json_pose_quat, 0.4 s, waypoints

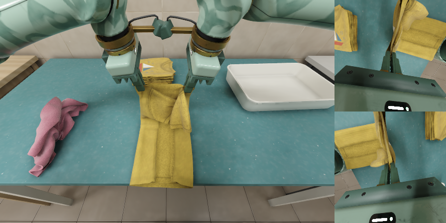R 517 -59 189, 19 14 -97, 98 0 19, 4. L 522 75 190, 21 -14 -97, -98 -1 -21, 4. Base. Head 0 49. Camera 225 0 417, 66 0 -75, 0 -100 0
{"right": {"position": [0.517, -0.059, 0.189], "rotation": [0.018, 0.697, 0.706, 0.120], "gripper": 0.004}, "left": {"position": [0.522, 0.075, 0.190], "rotation": [0.023, -0.699, 0.704, -0.125], "gripper": 0.004}, "base": [0.000, 0.000, 0.000], "head": [-0.001, 0.851]}

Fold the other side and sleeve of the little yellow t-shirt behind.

{"right": {"position": [0.506, -0.058, 0.200], "rotation": [0.020, 0.697, 0.706, 0.120], "gripper": 0.000}, "left": {"position": [0.511, 0.075, 0.200], "rotation": [0.023, -0.699, 0.704, -0.126], "gripper": 0.000}, "head": [-0.002, 0.851]}
